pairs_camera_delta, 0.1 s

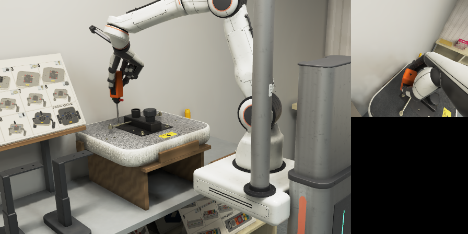R -240 -139 1671, -33 83 44, 48 -25 84, 35, tips 22 37 177, 34 93 178, 9 94 178, -14 61 79, -31 60 72. Base. Camera 748, -3 -96 -27

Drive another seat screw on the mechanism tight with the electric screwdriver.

position x=+0 y=+3 z=+1 grip=-15 thumb thumb_x=+3 thumb_y=+41 thumb_z=-15 index index_x=-3 index_y=-20 index_z=-6 middle middle_x=-1 middle_y=-18 middle_z=-7 ring ring_x=+0 ring_y=+0 ring_z=+0 little little_x=+1 little_y=+0 little_z=+0 | base forward=+0 left=+0 turn_left=+0.0
